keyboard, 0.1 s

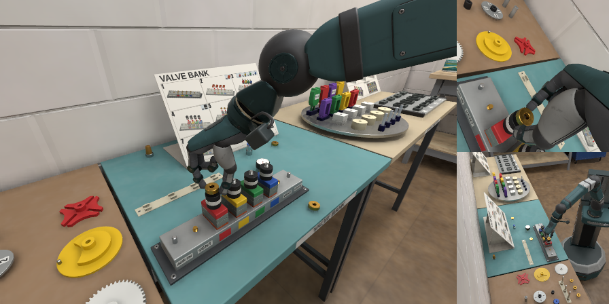R -34 238 317, 0 100 1, -91 0 42, 16, tips 16 25 124, 16 67 125, 7 45 70. Base. Camera 360, -1 47 88, 100 2 0

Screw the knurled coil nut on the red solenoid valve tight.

> x6 thumb -5 4 0 index 5 -4 0
